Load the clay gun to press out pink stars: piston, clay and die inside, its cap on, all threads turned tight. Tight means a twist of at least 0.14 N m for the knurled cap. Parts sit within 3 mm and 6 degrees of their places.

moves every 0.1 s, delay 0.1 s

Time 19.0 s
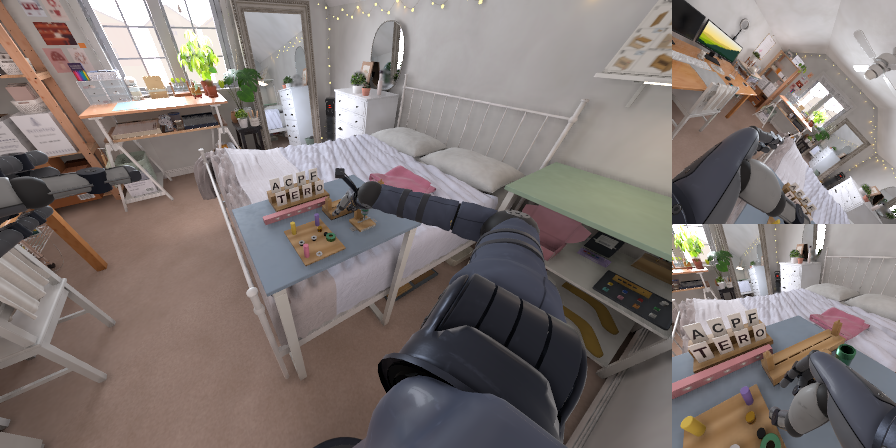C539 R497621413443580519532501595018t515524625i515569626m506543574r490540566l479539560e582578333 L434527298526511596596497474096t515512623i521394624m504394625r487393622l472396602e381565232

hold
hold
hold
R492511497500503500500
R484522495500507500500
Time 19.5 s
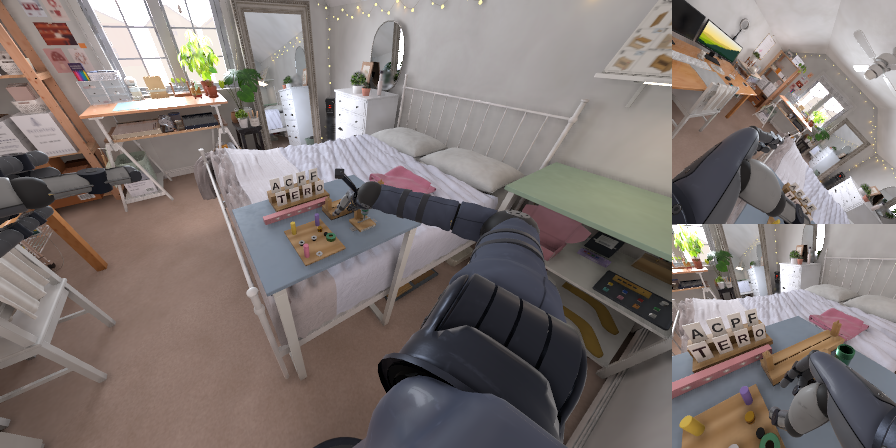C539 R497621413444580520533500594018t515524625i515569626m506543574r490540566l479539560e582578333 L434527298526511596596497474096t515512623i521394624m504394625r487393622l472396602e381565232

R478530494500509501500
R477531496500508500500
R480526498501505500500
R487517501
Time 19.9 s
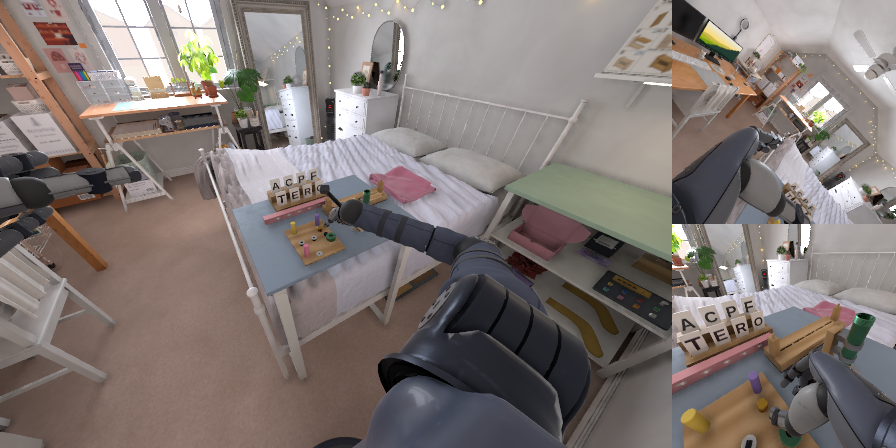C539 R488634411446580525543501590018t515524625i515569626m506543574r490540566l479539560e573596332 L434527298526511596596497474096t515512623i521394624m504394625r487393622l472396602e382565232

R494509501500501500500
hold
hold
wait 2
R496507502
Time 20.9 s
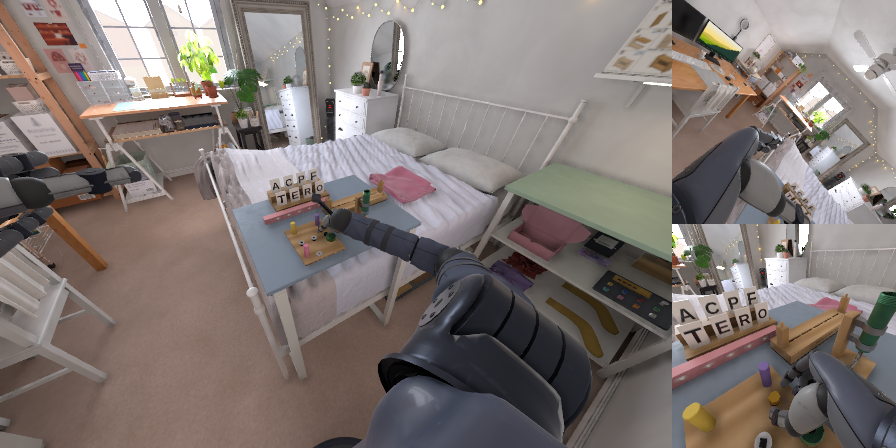C539 R483641413446580526544500590018t515524625i515569626m506543574r490540566l479539560e564604331 L434527298526511596596497474096t515512623i521394624m504394625r487393622l472396602e382565232

R497504501t500506500i500495500
R498503501t500505500i500494500
Rt500504500i500495500
R500500500t500505500i500494500
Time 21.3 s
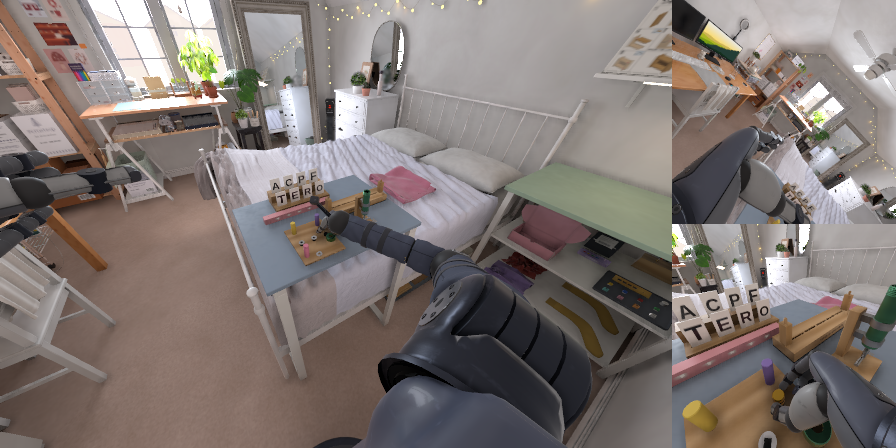C539 R481643413446580526544500590008t515530625i516564626m506543574r490540566l479539560e562605332 L434527298526511596596497474096t515512623i521394624m504394625r487393622l472396602e381565232

Rt500502499i500497499
Rt500506498i501493498m500500498r500500499l500500498
Rt501511496i502489496m500500497r500500497
R500499500t501512496i502489496m500500497l500500497
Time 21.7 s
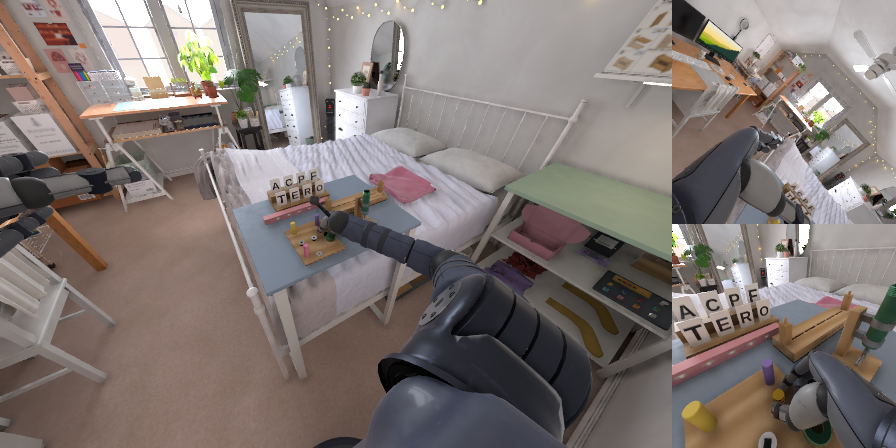C539 R481643413446580526544500590006t515531624i515561626m506544574r490540566l479540559e562606331 L434527298526511596596497474096t515512623i521394624m504394625r487393622l472396602e381565232

R503493500500501500500t501512496i502488496m500500497r500500497
R508486501500503500500t501512497m500500497r500500497l501500498e507491503
R518478501500506500500m500500497r500500497l501501498
R527470502500509500500m500500497r500500497l501500498
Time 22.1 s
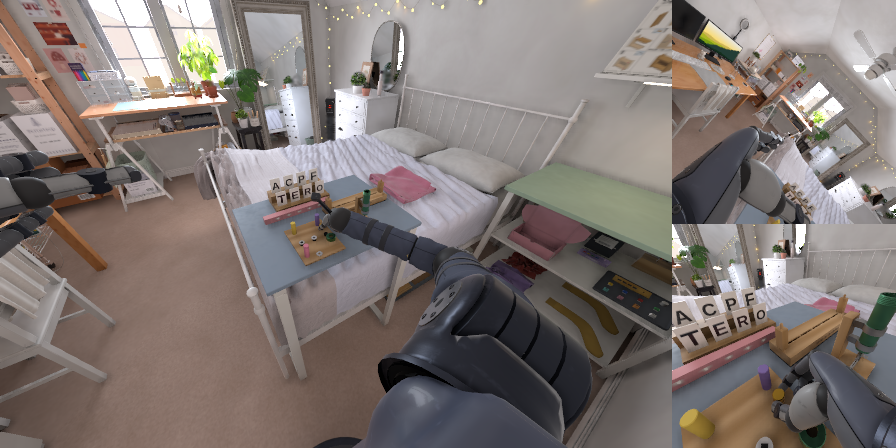C539 R484639414447580528547500588005t515532624i516560625m506544570r490540562l479540556e564604332 L434527298526511596596497474096t515512623i521394624m504394625r487393622l472396602e382565232

R533465503500510500500m500500497r500500497l500500498
R535463503500511500500
R535463503500512500500m500500497r500501497l500500498e520473502
R535463503500512500500
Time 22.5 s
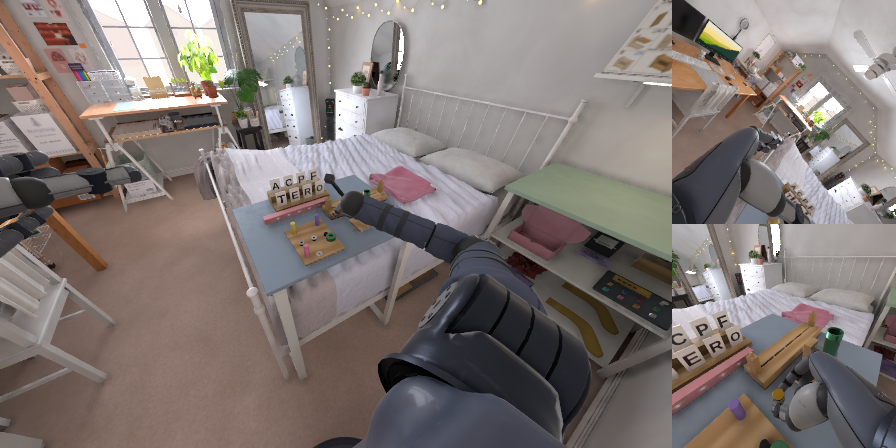C539 R499624415452580537561500579005t515532624i516560625m507544566r491540559l479540554e572595333 L434527298526511596596497474096t515512623i521394624m504394625r487393622l472396602e381565232

R536463504500512500500
R536463504500512500500m500501498r499501499l500501499
R535463504499512500500
R535464503499512500500
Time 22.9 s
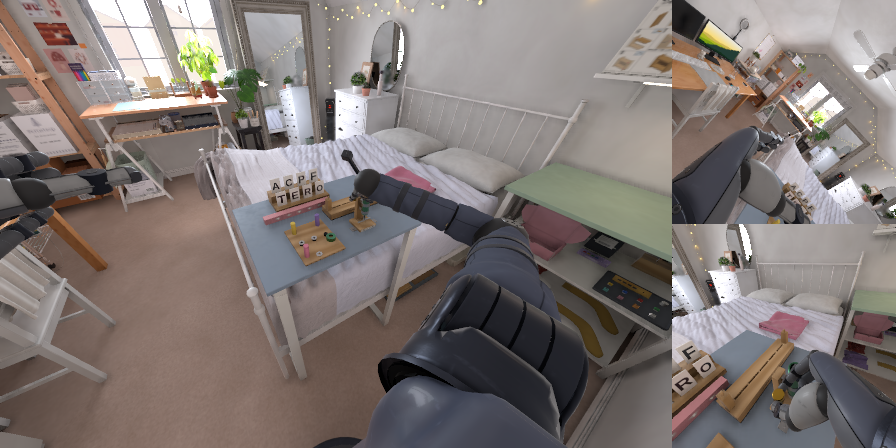C539 R515608417459580545574500567005t515532624i516560625m507545564r490541557l479541552e580583333 L434527298526511596596497474096t515512623i521394624m504394625r487393622l472396602e381565232

R536471503500513499500r500502499l500501499
R534481503500513499500
R522499502500509500500e503501497
R509514501500504500500
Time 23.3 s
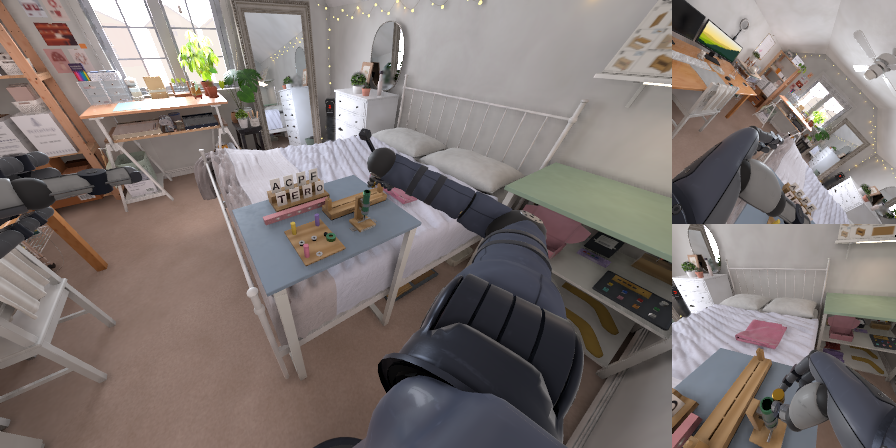C539 R529598419468580551585500553006t515532624i516560625m507545563r490543556l478542551e584578332 L434527298526511596596497474096t515512623i521394624m504394625r487393622l472396602e381565232

R503513501
R500504500500501500500
hold
hold
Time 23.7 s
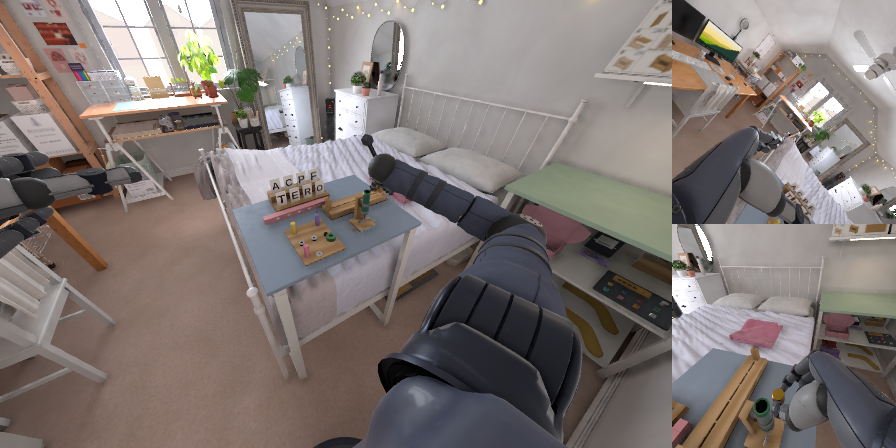C539 R531602419469580552586501550006t515532624i516560625m507545563r490543556l478542551e584579330 L434527298526511596596497474096t515512623i521394624m504394625r487393622l472396602e381565232

R500500500
hold
hold
hold
R493501504
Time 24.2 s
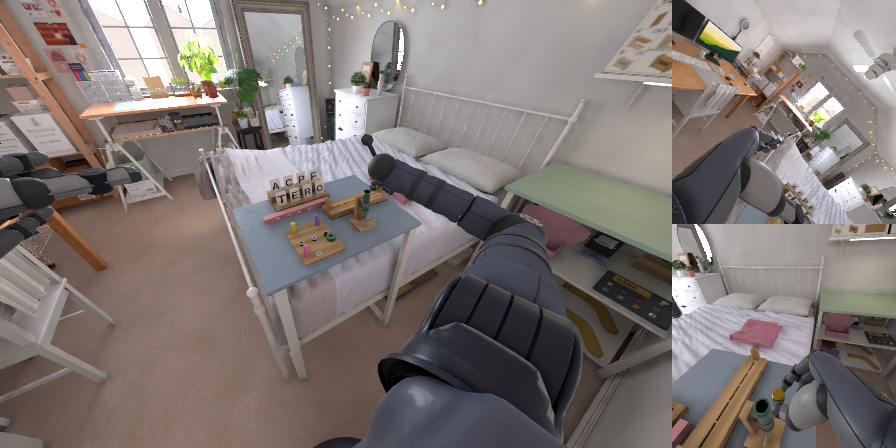C539 R531602419469580552586501550006t515532624i516560625m507545563r490543556l478542551e584579331 L434527298526511596596497474096t515512623i521394624m504394625r487393622l472396602e381565232

R487503509
R487504510
R489504509
R493504505
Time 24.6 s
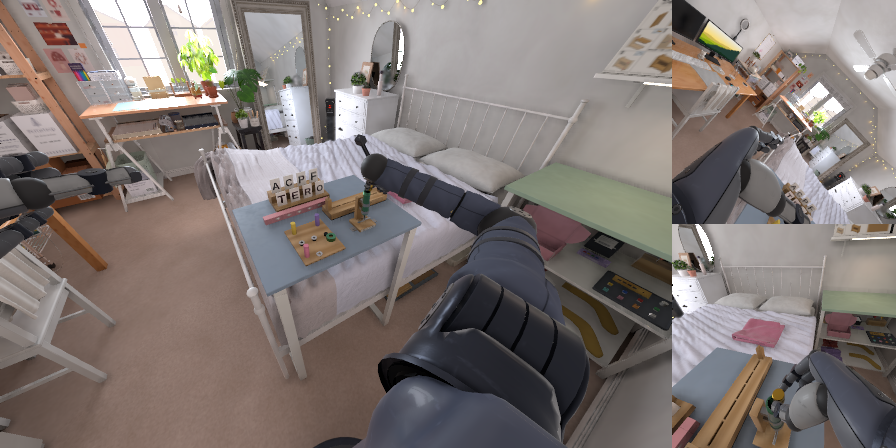C539 R526603423470580552586500550006t515532624i516560625m507545563r490543556l478542551e581577334 L434527298526511596596497474096t515512623i521394624m504394625r487393622l472396602e382565232

R497504501
R500504500
R500505500
R500505500
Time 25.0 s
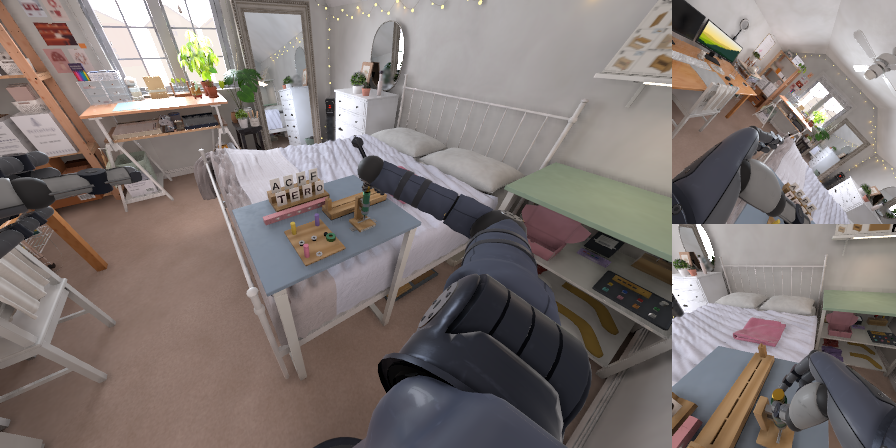C539 R525605424469580552586500550006t515532624i516560625m507545563r490543556l478542551e579580335 L434527298526511596596497474096t515512623i521394624m504394625r487393622l472396602e381565232

R500504500
R500502499
hold
hold
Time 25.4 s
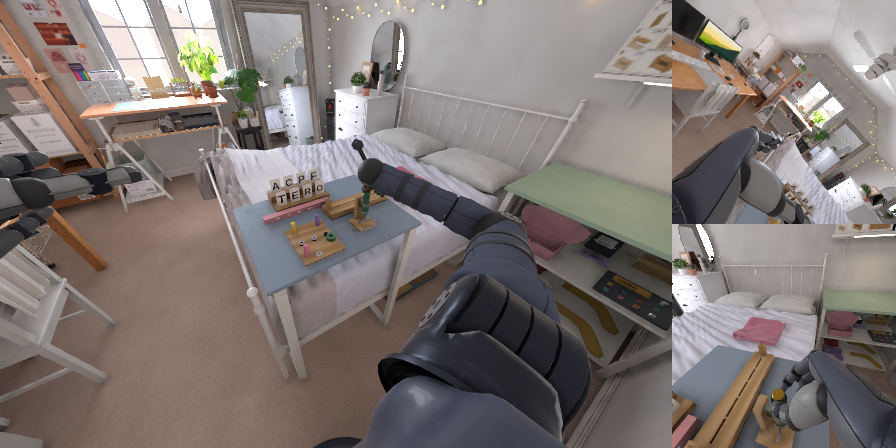C539 R525607424469580552586500550006t515532624i516560625m507545563r490543556l478542551e579581335 L434527298526511596596497474096t515512623i521394624m504394625r487393622l472396602e381565232

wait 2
Rt501506498i501494498
Rt500499500i500499500
Rt500498500i500502500
Rt500498500i500503500
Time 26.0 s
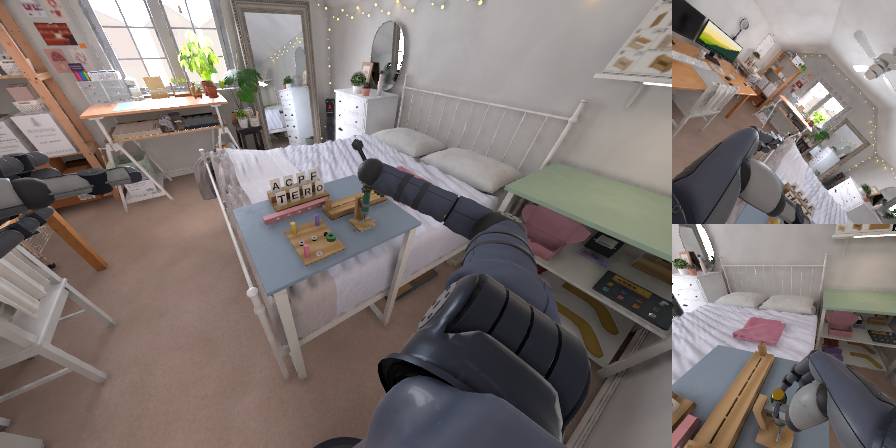C539 R525607424469580552586500550007t515531624i516561625m507545563r490543556l478542551e579581335 L434527298526511596596497474096t515512623i521394624m504394625r487393622l472396602e381565232

Rt500497500i499504500
Rt500497500
Ri500503500
Rm500500502r500499501l500499501
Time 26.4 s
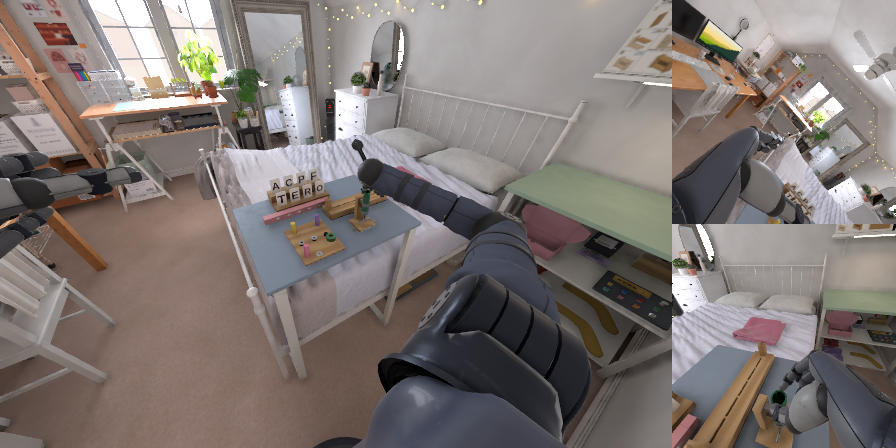C539 R525607424469580552586500550012t515528624i515565626m507545563r490543556l478542551e579581335 L434527298526511596596497474096t515512623i521394624m504394625r487393622l472396602e381565232

R501496498t500497500i500504500m500500504r500499502
R504490494m500500506r500498506l501498505e507487499
R507486489m500500506r500499504l501499504e514477496
R509486485m499501504r500499507e516478493
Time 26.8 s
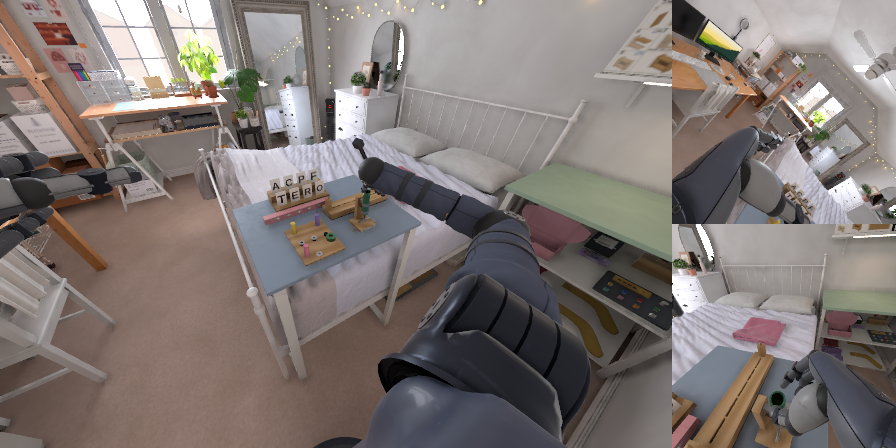C539 R525605422469580552586501550017t515525624i515569626m507545567r490542558l478540553e580578334 L434527298526511596596497474096t515512623i521394624m504394625r487393622l472396602e382565232

R507490487m500500502l501499503e512487493
R503496493m500500502r500499503
Rr500500502l500499502
Rm500500502l500500502
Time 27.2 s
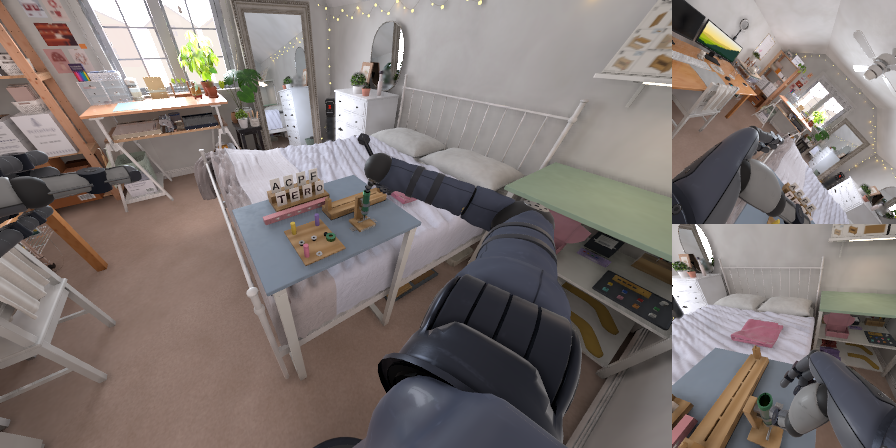C539 R528601418469580552586500550018t515524624i515570626m507545571r490540565l479539558e585572332 L434527298526511596596497474096t515512623i521394624m504394625r487393622l472396602e381565232

hold
Rm500499501
Rm500499501
hold
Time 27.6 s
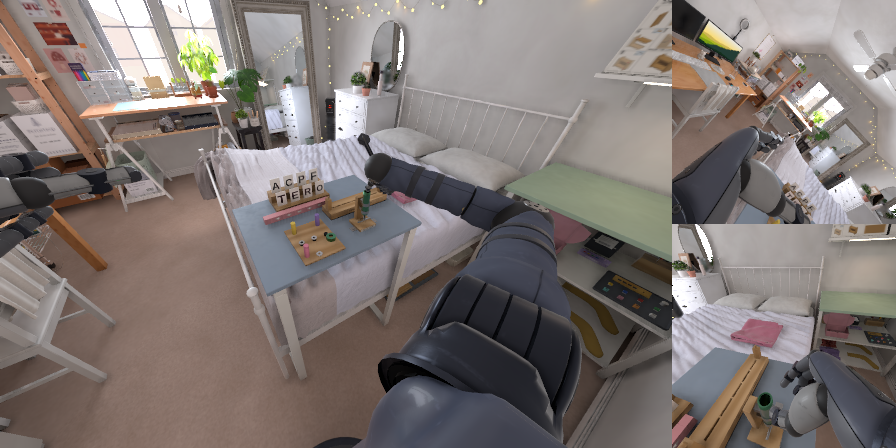C539 R528601418469580552586501550018t515524624i515570626m507544573r490541566l479539559e585572332 L434527298526511596596497474096t515512623i521394624m504394625r487393622l472396602e381565232

hold
R488506490500498500500
R475512479500495499500
R467515472500493499500e495501504
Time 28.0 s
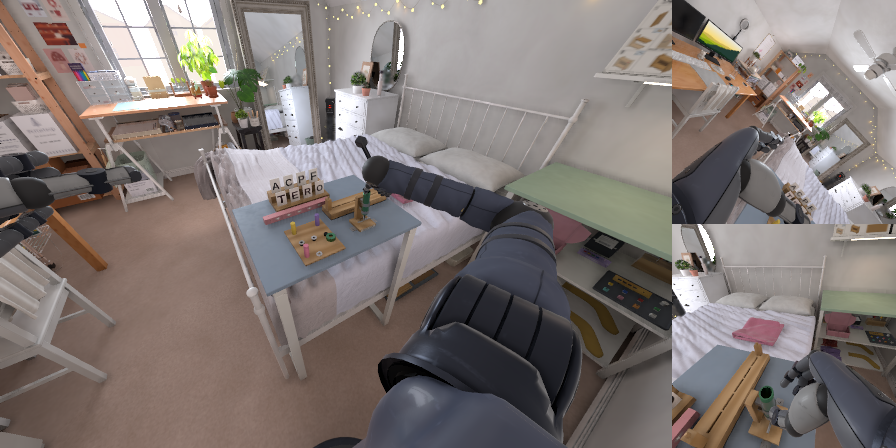C539 R524603415468580551585500552017t515524624i515570626m507544574r490541566l479539559e585573332 L434527298526511596596497474096t515512623i521394624m504394625r487393622l472396602e381565232

R463517469500493500500e491513504
R461519468499493500500e486527504
R460519468499492500500
R460519468499492500500
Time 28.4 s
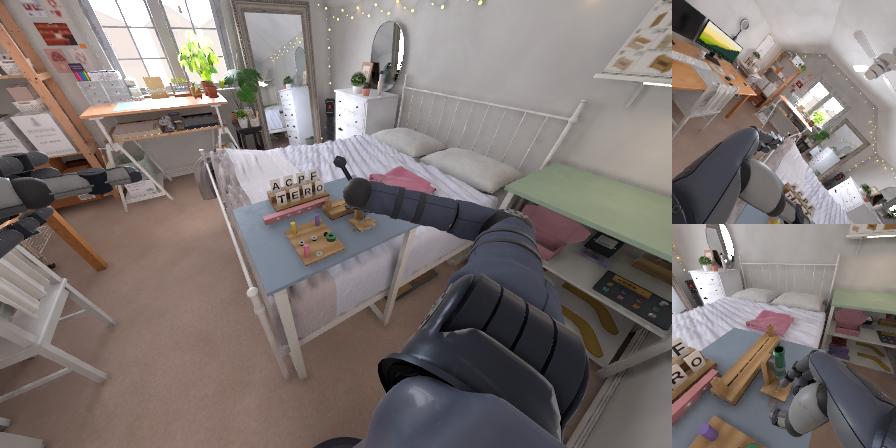C539 R508610401464581547579500561017t515524624i515570626m507544574r490541566l479539559e581578334 L434527298526511596596497474096t515512623i521394624m504394625r487393622l472396602e381565232

R461519468499492500500
R461518468499492500500
R461519468500492499500
R461521469500492499500e474526499
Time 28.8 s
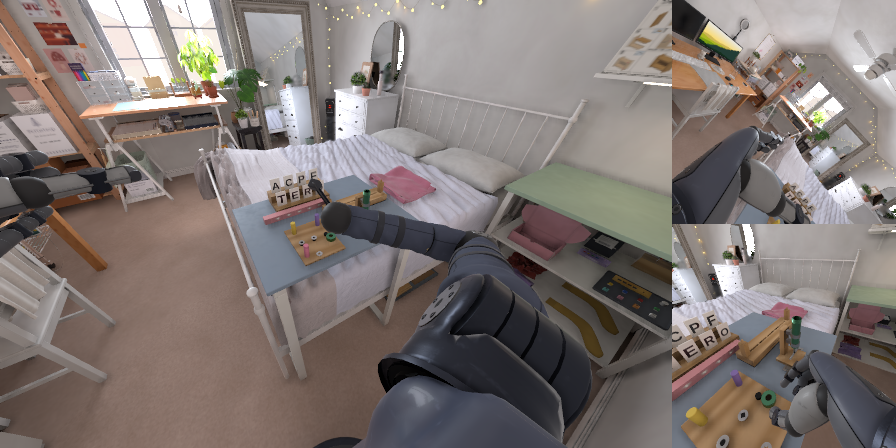C539 R491618387459581542571500570017t515524624i515570626m507544574r490541566l479539559e571593334 L434527298526511596596497474096t515512623i521394624m504394625r487393622l472396602e381565232

R463521473499492500500e475522499
R471520483499494500500
R480518494500496500500
R490510499
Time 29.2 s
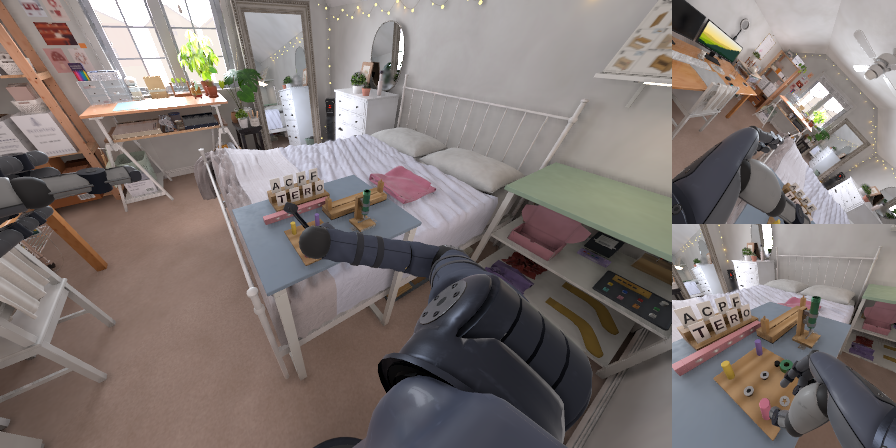C539 R476627377456582537564500577017t515524624i515570626m507544574r490541566l479539559e560604334 L434527298526511596596497474096t515512623i521394624m504394625r487393622l472396602e382565232

hold
hold
hold
R500500500
hold
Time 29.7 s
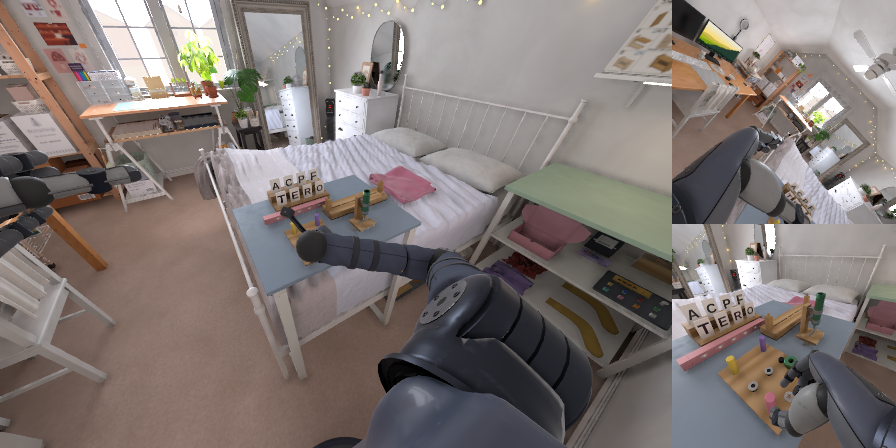C539 R475629377455582537563500577017t515524624i515570626m507544574r490541566l479539559e559606333 L434527298526511596596497474096t515512623i521394624m504394625r487393622l472396602e381565232

hold
R497507504
R494513507
R494512506
R496508503t500505500i500495500
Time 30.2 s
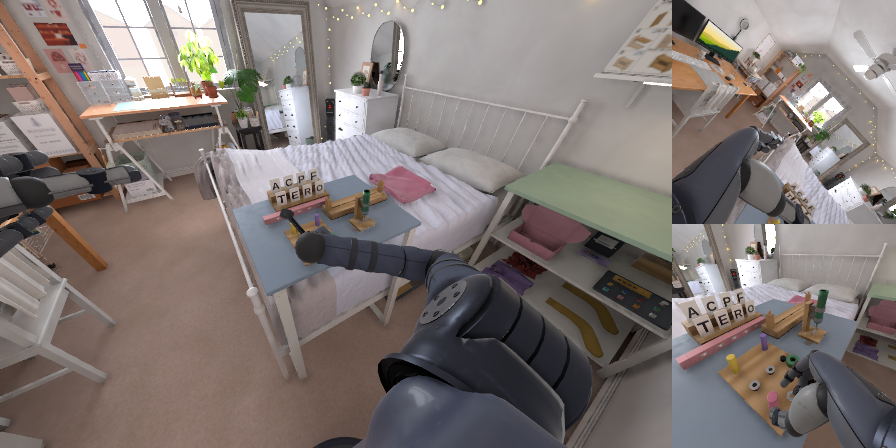C539 R473632379455582537563500577017t515524624i515570626m507544574r490541566l479539559e557607333 L434527298526511596596497474096t515512623i521394624m504394625r487393622l472396602e381565232

R497505502
R498504502t500505500i500494500
R498503502t500505500i500494500
Rt500504500i500494500
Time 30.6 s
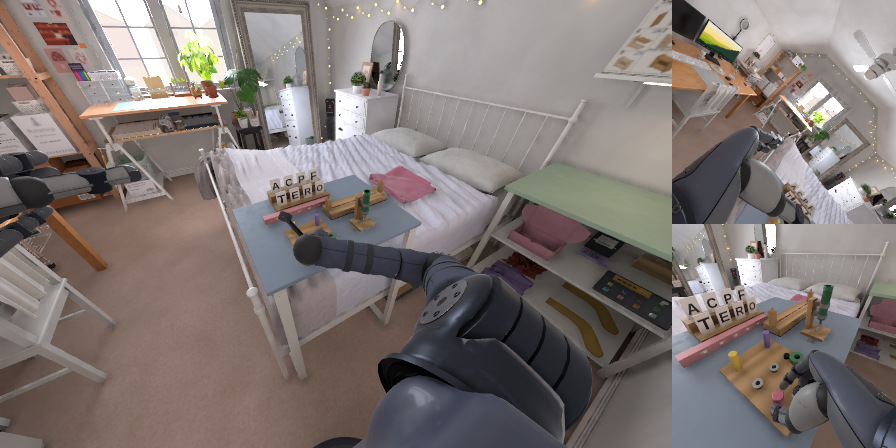C539 R472635380455582537563500577010t515529624i515565626m507544574r490541566l479539559e556608332 L434527298526511596596497474096t515512623i521394624m504394625r487393622l472396602e381565232

R500500500t500504500i501494500
Rt500502499i500497499
Rt501507498i501493498m500500499r500500499l500500499
Rt501511496i502490496m500500497r500500497l500500497
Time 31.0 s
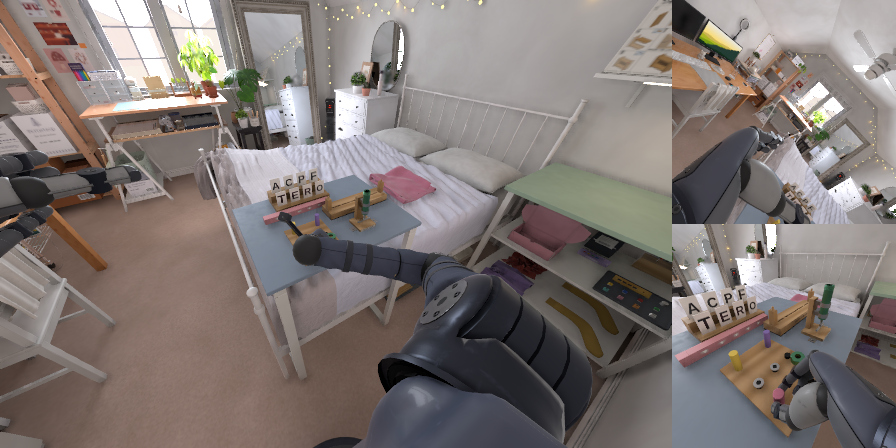C539 R472635380455582537563500577006t515531625i516560626m507544574r490541566l479539559e556608332 L434527298526511596596497474096t515512623i521394624m504394625r487393622l472396602e381565232

R500499500t501512496i502489496l501500497
R501493500t501512497i502488496m500500497r500500497
R502484502500501500500m500500497r500500497l501501497
R508474506500502500500m500500497e502488508
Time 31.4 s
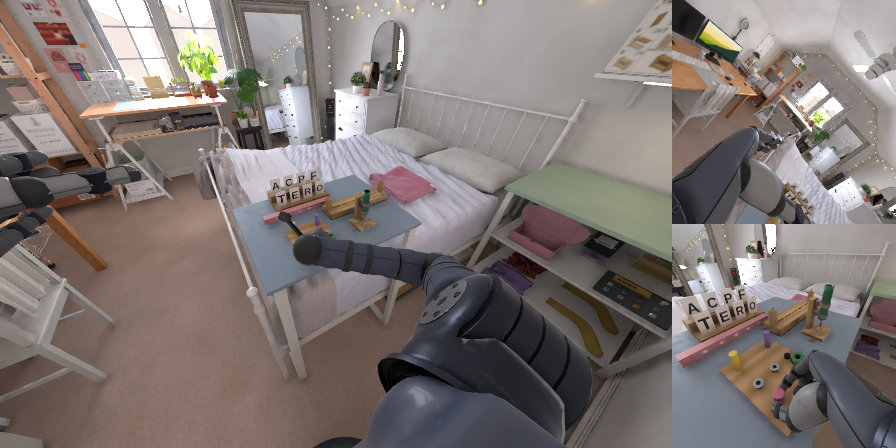C539 R472634380455582537563500577005t515532624i516560625m507544571r490540563l479539556e556608332 L434527298526511596596497474096t515512623i521394624m504394625r487393622l472396602e382565232

R515467512499503500500m500500497r500500497l500500498e507482510
R524466519500505500500m500500497r500500497l500500498e513479509
R530469524500506500500
R534472528500506500500m500500497r499501497l500501498
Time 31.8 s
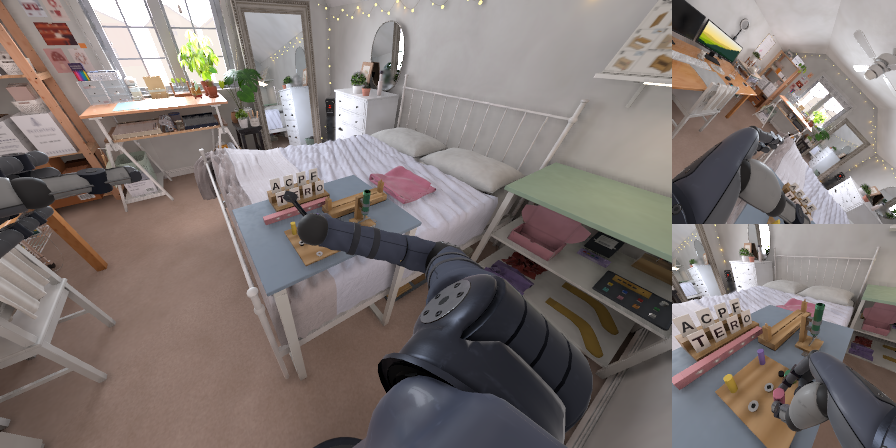C539 R478621386457582539567500574005t515532624i516560625m507544567r491540560l479539553e559602336 L434527298526511596596497474096t515512623i521394624m504394625r487393622l472396602e382565232

R535475529500506500500
R535475529500506500500
R535475529500506500500m500501498r500501499l500501499e520473502
R535475529500505500500e519473501
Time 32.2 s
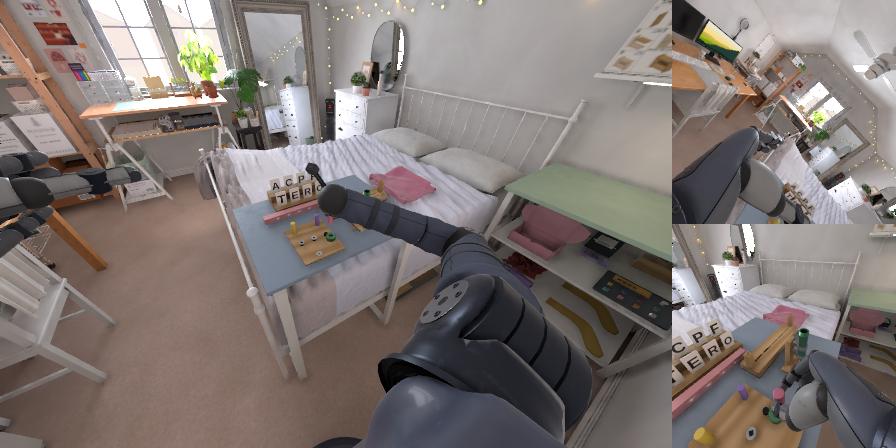C539 R494610398461582542574500568005t515532624i516560625m507544564r490541557l479540552e568592337 L434527298526511596596497474096t515512623i521394624m504394625r487393622l472396602e381565232

R535475529500505500500e517477499
R535475528500506500500r500501499l500501500e514478499
R535475528501506499500
R535477529501506499500
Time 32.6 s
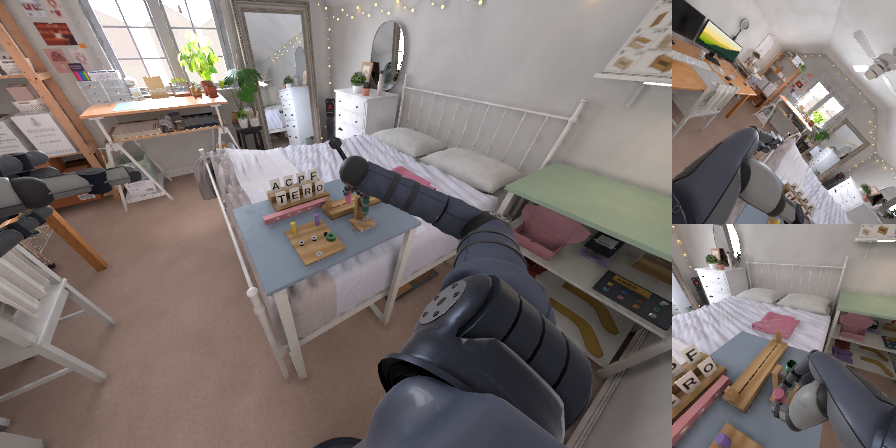C539 R509599411464582545579501561005t515532624i516560625m507545563r490542556l478541551e575581337 L434527298526511596596497474096t515512623i521394624m504394625r487393622l472396602e381565232

R534481528500507500500
R525492521500505500500
R515504512500503500500
R507506505
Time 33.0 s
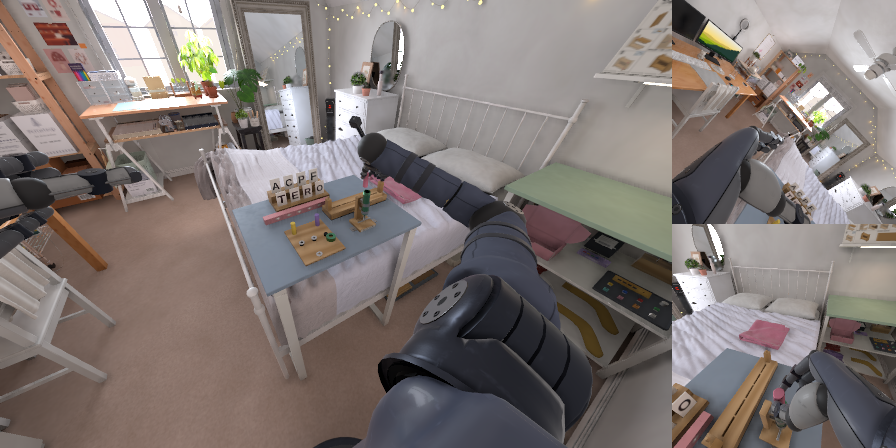C539 R523592423468582548584500555005t515532624i516560625m507545563r490543556l478542551e577576337 L434527298526511596596497474096t515512623i521394624m504394625r487393622l472396602e381565232

hold
hold
hold
hold
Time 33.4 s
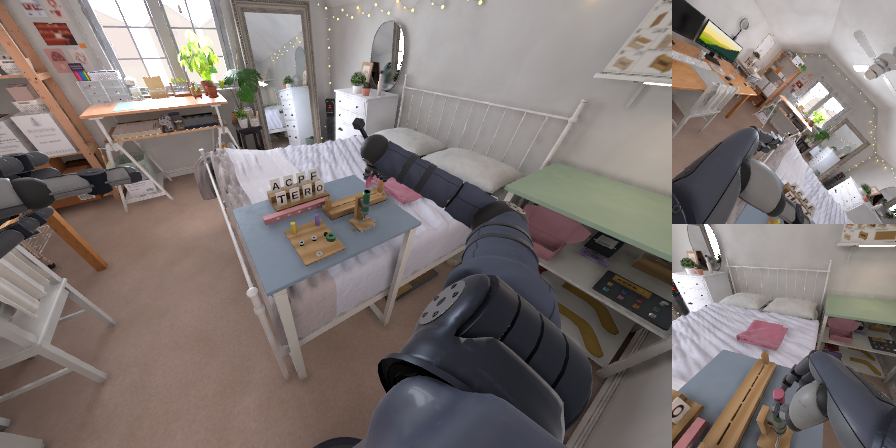C539 R525593424469582548584500554005t515532624i516560625m507545563r490543556l478542551e578576337 L434527298526511596596497474096t515512623i521394624m504394625r487393622l472396602e381565232

hold
hold
R500505499
R500510499t502512496
R500510499
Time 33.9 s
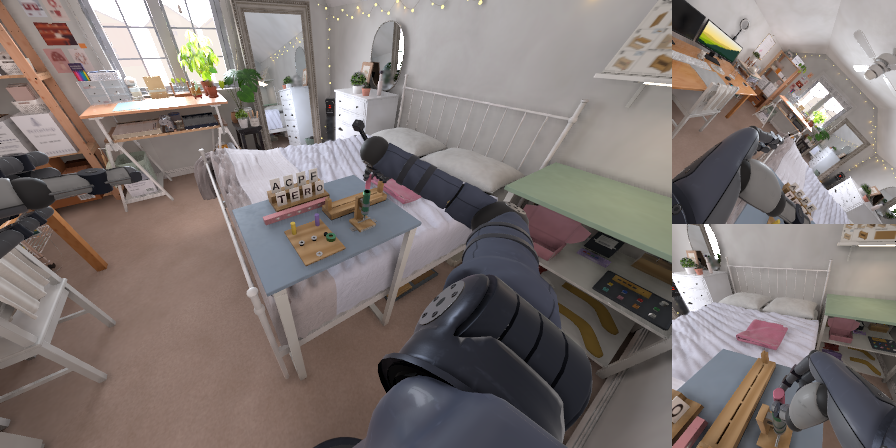C539 R525595424469582548585500553005t515532624i516560625m507545563r490543556l478542551e578576337 L434527298526511596596497474096t515512623i521394624m504394625r487393622l472396602e381565232

R500508500
R500507500
R500506500
hold
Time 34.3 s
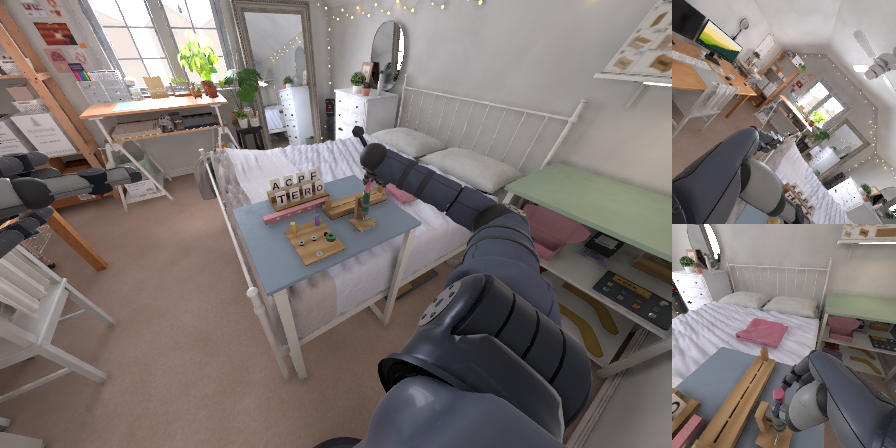C539 R525599424469582549584500554005t516532624i516560626m507545563r490543556l478542551e579577336 L434527298526511596596497474096t515512623i521394624m504394625r487393622l472396602e381565232

R500501499
hold
hold
hold
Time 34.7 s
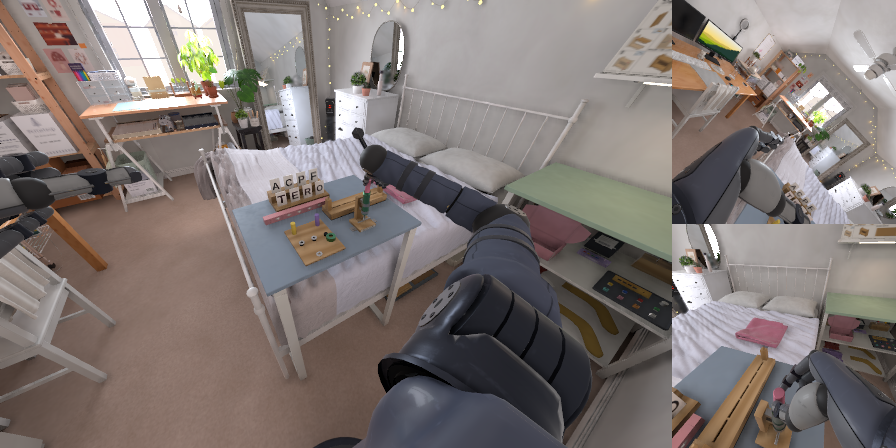C539 R525599424469582549585500553005t516532624i516560626m507545563r490543556l478542551e579577336 L434527298526511596596497474096t515512623i521394624m504394625r487393622l472396602e381565232

R500507500e501498500
R500514500
R500517500
R500515500
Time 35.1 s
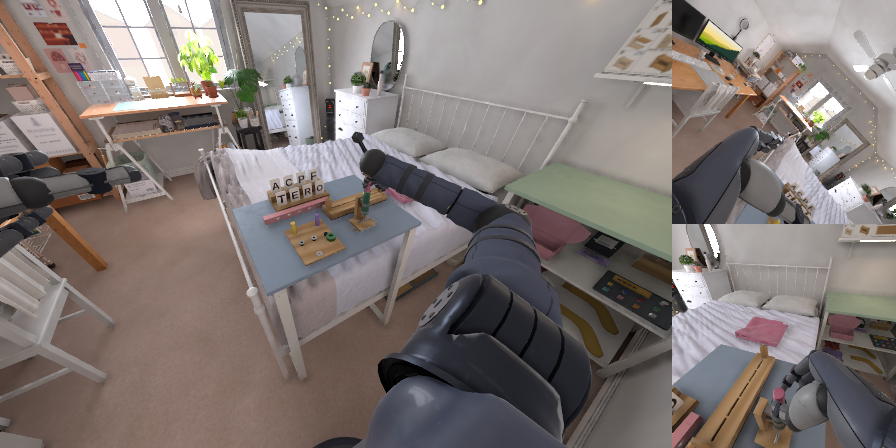C539 R525603424469582549585500553005t516532624i516560626m507545563r490543556l478542551e579577336 L434527298526511596596497474096t515512623i521394624m504394625r487393622l472396602e381565232

R500509500
R500503499
hold
hold
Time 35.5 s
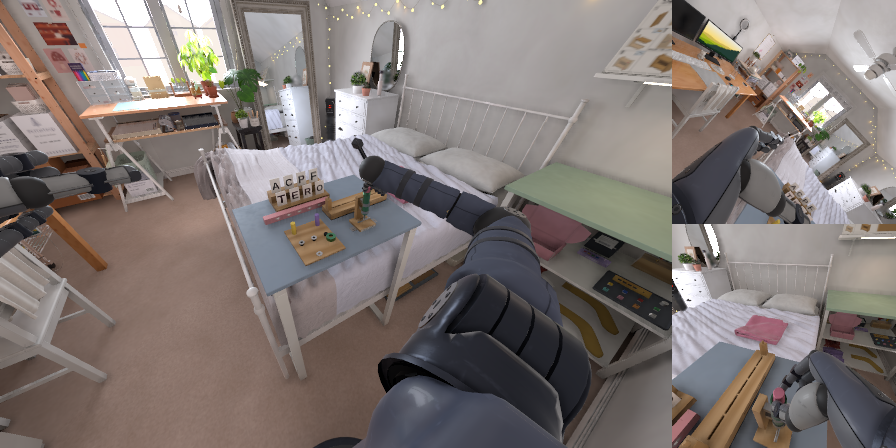C539 R525606424469582549584500554005t516532624i516560626m507545563r490543556l478542551e579578335 L434527298526511596596497474096t515512623i521394624m504394625r487393622l472396602e381565232

Rt501509498i501491498
Rt500503499i500497499
Rt500499500i500501500
Rt500498500i500502500
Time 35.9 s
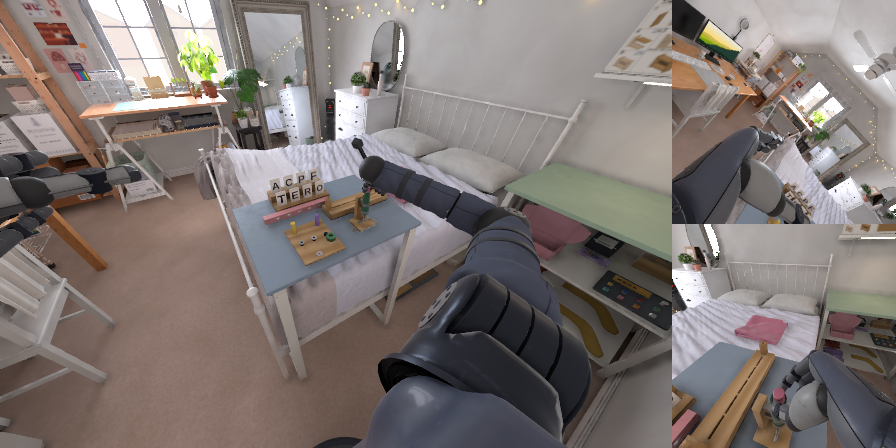C539 R525606424469582549584500553006t515531624i516560626m507545562r490543556l478542551e579578335 L434527298526511596596497474096t515512623i521394624m504394625r487393622l472396602e381565232

Rt500497500i500503500
Rt501496500i500504500
Rt501498500
Rt500499500i500503500m500500502r500498503l500499501
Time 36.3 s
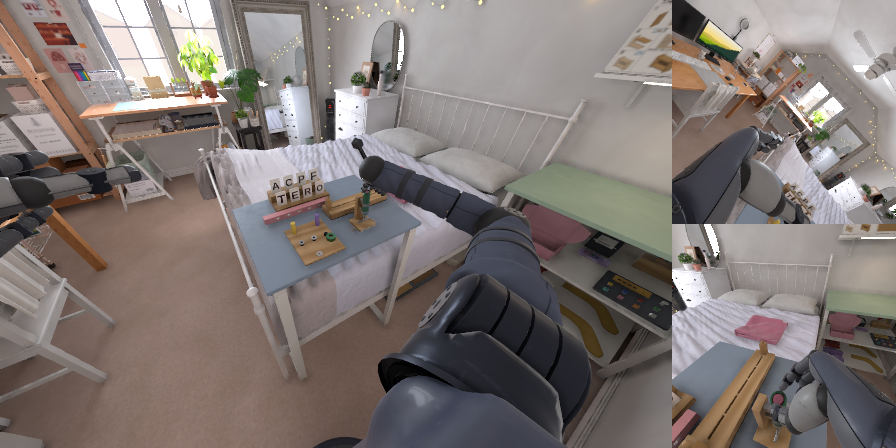C539 R525606424469582548584500553012t516528624i516564626m507545562r490543556l478542551e579578335 L434527298526511596596497474096t515512623i521394624m504394625r487393622l472396602e381565232

Rm500498507r500498506l501498505
Rt499500500i499501500m499499508r500498506l500498504
R500499499t499497500i499503500m500498505r500500503l501498506
R502493496t499495500i499505500m500499504r500500502
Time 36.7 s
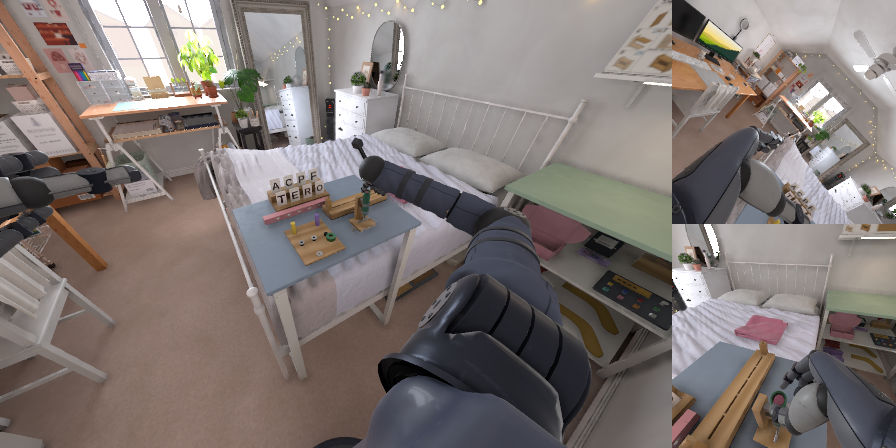C539 R525606424469582548584500553013t515527624i515567626m506543569r490540562l478540555e579578335 L434527298526511596596497474096t515512623i521394624m504394625r487393622l472396602e381565232

R506487492m500500502r500500502l501500504
R509486487m500500502r500500502l500500502
R508488485t500499500m500501502r500500502
R505493490r500500502
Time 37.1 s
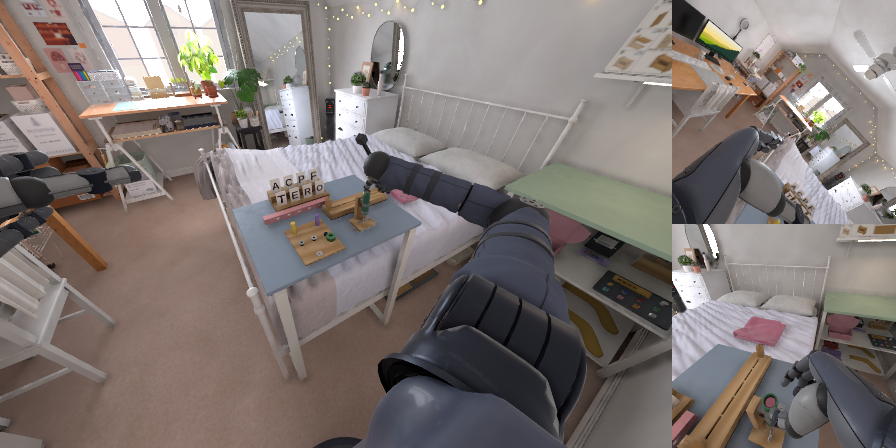C539 R527601420469582549584500554019t515522624i515571626m507543572r490540564l479539559e583571334 L434527298526511596596497474096t515512623i521394624m504394625r487393622l472396602e381565232

R502498497
hold
hold
hold
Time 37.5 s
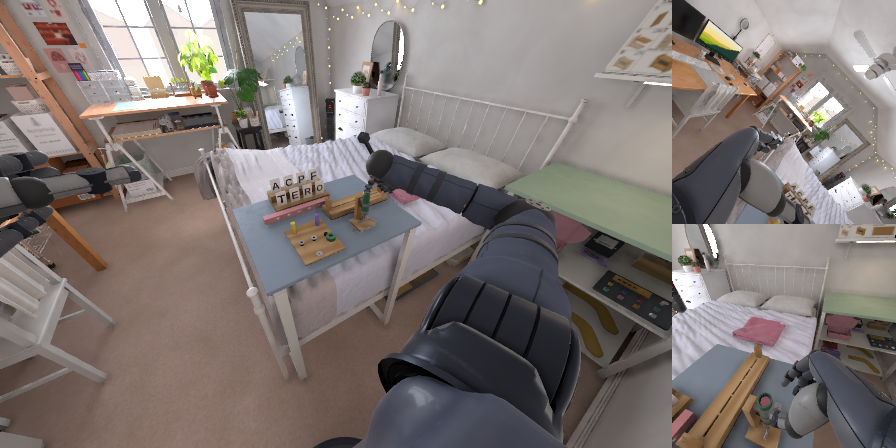C539 R528600418469582548584500554020t515522624i515572626m507543574r490540566l478539560e585571332 L434527298526511596596497474096t515512623i521394624m504394625r487393622l472396602e381565232

hold
hold
hold
Rt500496501i500505501
Rt500486502i500516501
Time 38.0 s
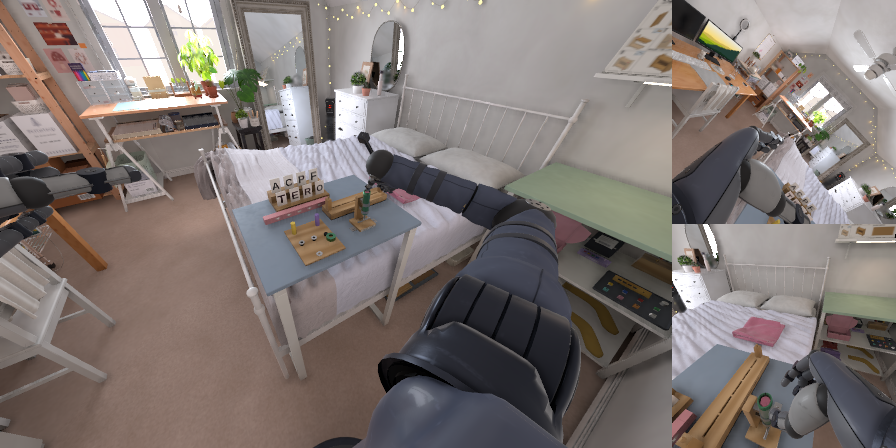C539 R528600418469582548584500553020t515522624i515572626m507543574r490540566l478539560e585571332 L434527298526511596596497474096t515512623i521394624m504394625r487393622l472396602e381565232

Rt500475501i500526500
Rt501472498i501527497
Rt501480496
hold
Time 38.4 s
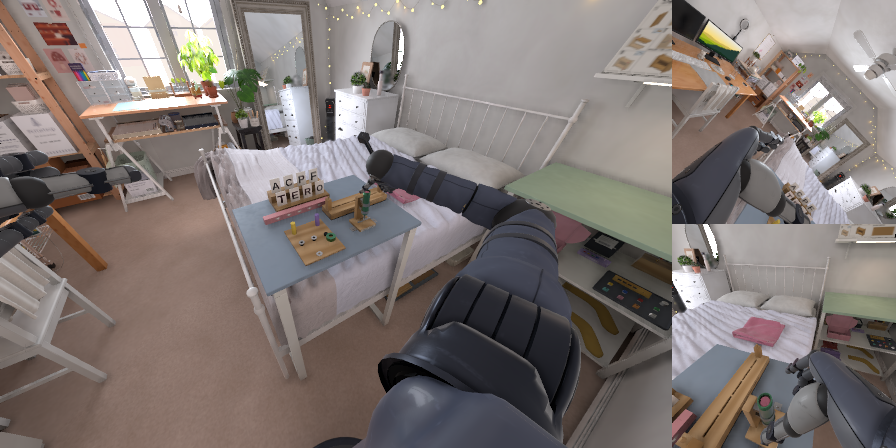C539 R528600418469582549584500553063t515495625i515601625m507543574r490540566l478539560e585571332 L434527298526511596596497474096t515512623i521394624m504394625r487393622l472396602e381565232

Rt500496499
hold
hold
R493506494499496498500t500511501i500495501
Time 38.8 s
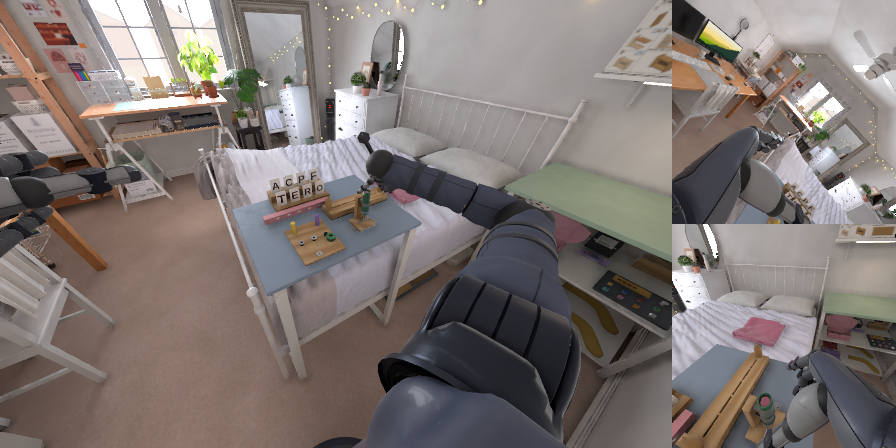C539 R528600418469582549584500553071t515488623i516605624m507543574r490540566l478539560e585571332 L434527298526511596596497474096t515512623i521394624m504394625r487393622l472396602e381565232

R485512488497492495500i500489501
R481515485496491493500t500512501i500487501e497493504
R479514485496490493500t500509497i499487494e496498504
R478515485495489494500t500511490i500487486
